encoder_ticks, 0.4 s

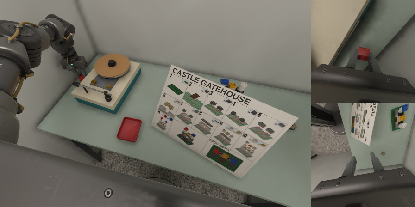R joints 155 45 -124 126 -80 44 -110, 380 -329 405, 0 0 -100, 100 2 0, 43. L joints 86 38 -121 34 -67 25 109, 603 562 44, 0 0 -100, -29 96 0, 30. Torso joints 741. Base. Camera 121 17 626, 56 13 -82, 23 -97 0
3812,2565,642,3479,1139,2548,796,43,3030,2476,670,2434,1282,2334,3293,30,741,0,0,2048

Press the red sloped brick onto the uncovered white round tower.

3812,2565,641,3478,1139,2548,795,43,3163,2528,707,2619,1180,2261,3253,0,741,0,0,2048
